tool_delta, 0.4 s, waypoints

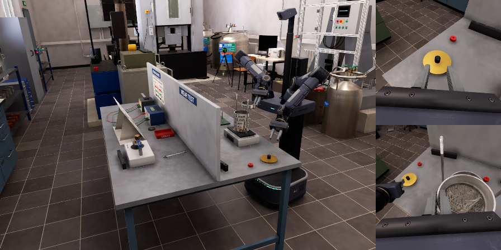R 457 581 1865, -46 59 -66, -82 0 57, 6. L 528 733 1617, -45 57 -69, -83 0 55, 35. Base. Camera 848, -1 36 93, 100 4 0

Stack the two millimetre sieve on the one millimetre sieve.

R521528553506500495494 L500500500 B500500500
